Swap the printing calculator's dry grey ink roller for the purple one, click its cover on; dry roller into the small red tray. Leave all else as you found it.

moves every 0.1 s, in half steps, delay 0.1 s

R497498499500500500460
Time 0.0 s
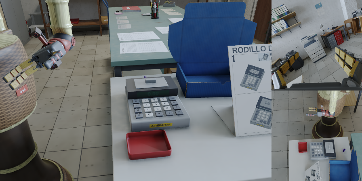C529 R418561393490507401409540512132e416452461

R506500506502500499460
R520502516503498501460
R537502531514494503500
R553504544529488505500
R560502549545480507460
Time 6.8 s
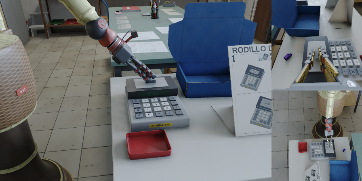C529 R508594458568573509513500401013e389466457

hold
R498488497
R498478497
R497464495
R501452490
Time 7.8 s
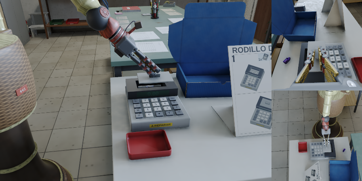C529 R512583448567573510510504401013e396454451

R547486393509526503500
R547488393504530502500
R547492393499532503500
R549500392498532501500
R550506394498532501500
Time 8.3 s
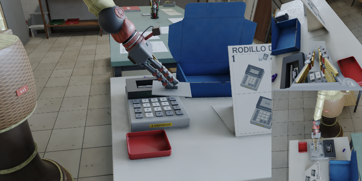C529 R526582421566575501488512401013e411453439

R549518396497534499500
R549530399494534499500
R545546408490534499500
R540558419486534500500
R532572436483530499500
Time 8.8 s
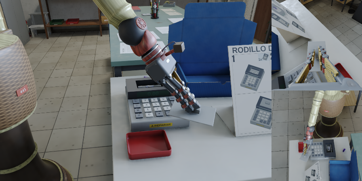C529 R539590394562576480460509409013e423464432

R525578450484522498500
R512572471489512498500
R506556487
R499536498
R497518502
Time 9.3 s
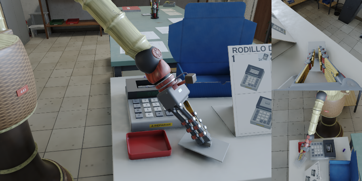C529 R545610382557573463446500416013e427493432

R495508503
hold
hold
R495500503503500501510
R495494503503500501517
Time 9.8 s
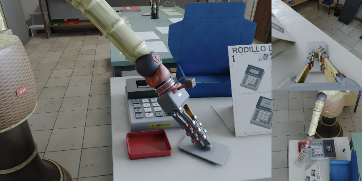C529 R545611382558572463446500416013e427494432

hold
hold
hold
hold
hold
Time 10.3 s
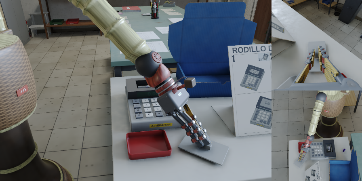C529 R545611383558573463446500416013e427493432

hold
hold
hold
hold
hold
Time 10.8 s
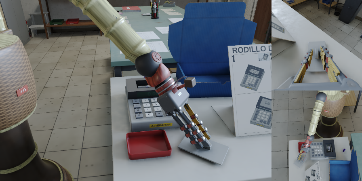C529 R545611383558573463446500416030e427493432

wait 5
R496480501
R495460503500502500503
R489434517506506498500
R480422535515514497500
R472422549528530496500
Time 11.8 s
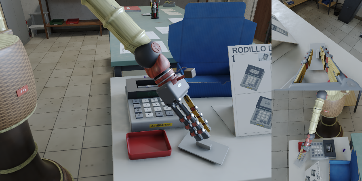C529 R544600386557574464442505419031e425481434

R467432560538542497500
R468452564546550497500e511430521
R468464561546554497500
R467476562544556498500
R468476564542558499500
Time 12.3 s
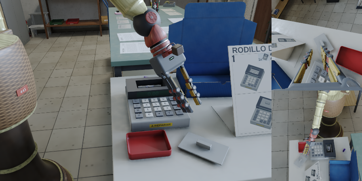C529 R536588401546584470415531457033e424462440

R468482564543558500500
R468484564540560500500
R467492562537560502500
R467494562535562503500
R468496564534562504500
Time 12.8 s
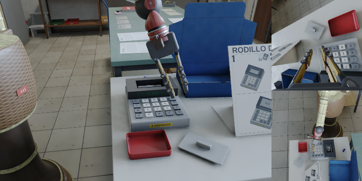C529 R529585416533592478407536511033e423456444

R468496564531564504500
R466498565531564499500
R464500566529564493500
R460502564529564493500
R463502564528564496500
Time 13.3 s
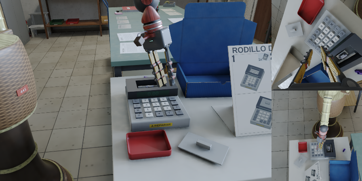C529 R520585434525596488435526572033e420452451

R467504562528564506500
R469508563526562514500
R470512565522556524500
R469518563517546527500
R472520556511532524500
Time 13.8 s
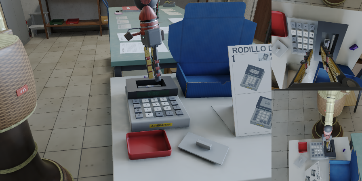C529 R512588451508600497479504598033e423454456

R477520546505518516500
R482516528503508508500
R488510515
R493504504503502501500
R496500501
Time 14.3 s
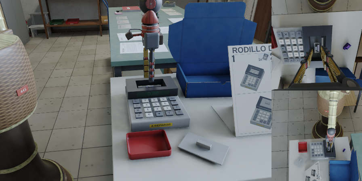C529 R508593458500600499487501599033e426457459

hold
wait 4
R499496498
hold
hold
hold
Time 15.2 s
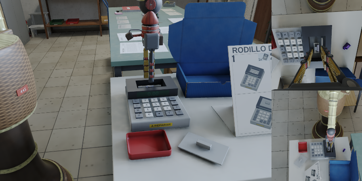C529 R509593458500600500488500599033e426457459

R496508498
R494524499500498500500
R493538500
R497540499
R497532499
R497518499
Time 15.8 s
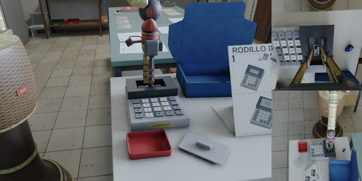C529 R508601458500600500487500599033e429463459

hold
hold
R496496498500500500467
hold
hold
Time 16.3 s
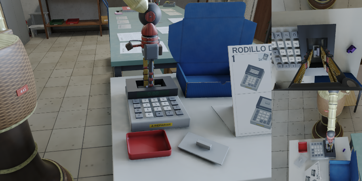C529 R508603458500600500487500599033e429463459

hold
hold
hold
R497496499
hold
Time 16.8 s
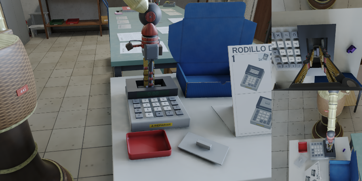C529 R508603458500600500487500599021e429463459

hold
hold
hold
hold
R499488498
R499478498
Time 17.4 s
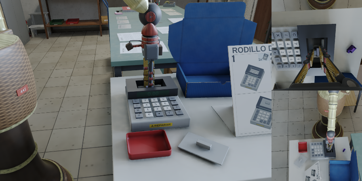C529 R508603458500600500487500599020e429463459

R496460498
R497446495499500498500
R496442483499502498500
R495448467497506495500
R491462439491518487500
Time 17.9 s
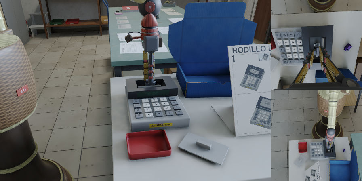C529 R508592456501600499488501599020e424455458

R489472414486534478500
R486482397480550480500
R487488392476560482500
R488494393477562479500
R489498395479562471500
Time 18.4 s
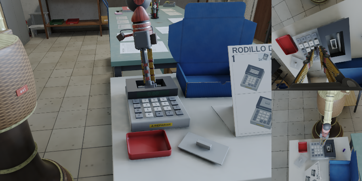C529 R506587435513598484521513597020e418450453

R487500396479560464500
R485504396480558458500
R486508397483556456500
R488514398485554455500
R490522404488546455500
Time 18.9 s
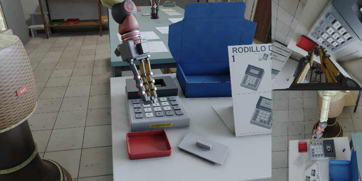C529 R503589406528586457575509566020e409457448

R488528412489536462500
R489530428491524472500
R493528445496514483500
R494524466497506492500
R496514479
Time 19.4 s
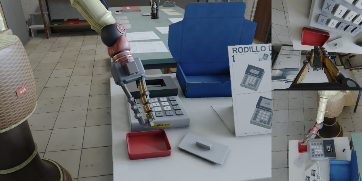C529 R502597387535575444589492545020e405471443

R497506492499500498500
hold
hold
R497496499
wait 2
R499506496
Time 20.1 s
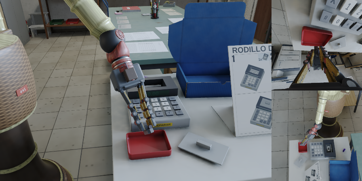C529 R502599386536574443589492545020e404473443

R505520492
R508538487
R510548486
R507546488
R501536494
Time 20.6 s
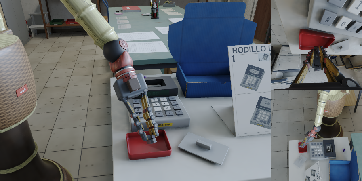C529 R505609383535575443589492545020e409481441

R497520499
R496510501
hold
hold
R497500499501500502510
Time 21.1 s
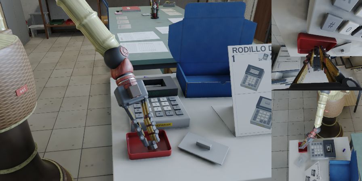C529 R505611383536574443589492545020e409484441

R496496501502500499512
R496496501502500499500
hold
R496496498
hold
hold
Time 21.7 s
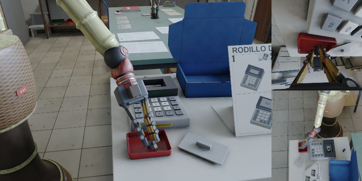C529 R505611383536574443589492545020e409484441

hold
hold
hold
hold
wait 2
R497478499
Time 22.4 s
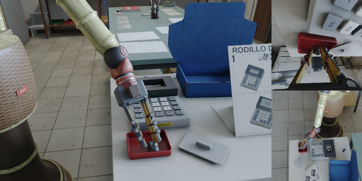C529 R505611383536574443589492545032e409484441

R498458504
R499430517501500502500
R496416538502498503500
R502408561504496507500
R501418583506494513500
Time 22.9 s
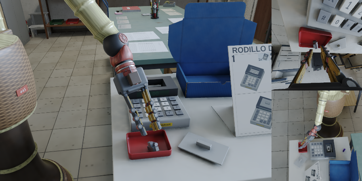C529 R505597388536575445588492546032e405469445

R506432597510490520500
R505448607513486520500
R504460612513482516500
R500470614510480508500
R500478617511480502500
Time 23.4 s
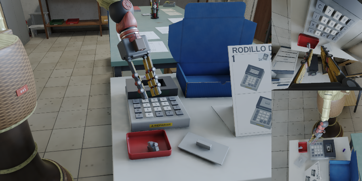C529 R506583411531583454584499555032e406455452

R499486620512478500500
R500492621513478498500
R502498620514478500500
R502504620516476499500
R502508620517476501500
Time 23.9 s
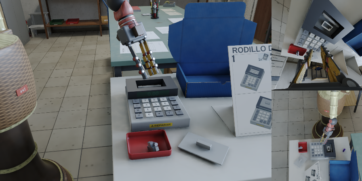C529 R506580442538587468572494569032e402449462

R501514619518476502500
R503518618519476507500
R502526606519478519500
R507526595519482528500
R509530583514484536500
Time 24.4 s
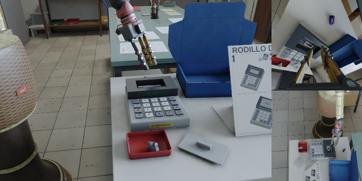C529 R507585474535593490557487581032e411446471

R509534576511486538500
R505538573510490537500
R502544573507492533500
R503546563504494524500
R502542547503496515500
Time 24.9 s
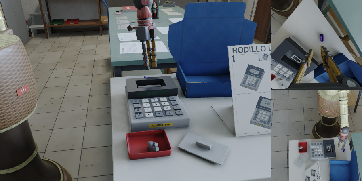C529 R509596493504600499552499586032e427461479

R498528530
R496516517
R497504507
hold
hold
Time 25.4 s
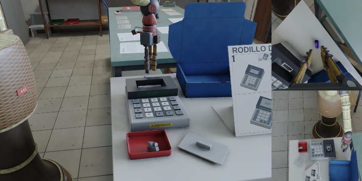C529 R510602499500600500551500586032e429466481

hold
hold
hold
R491502504
R482510509
R477524512
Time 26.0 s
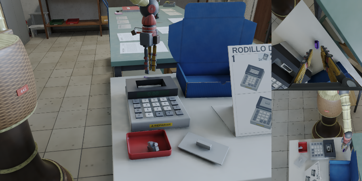C529 R508603500500600500551500586032e429466482

R482532512500500500500
R487538506
R494532502
R499522498
R496510498
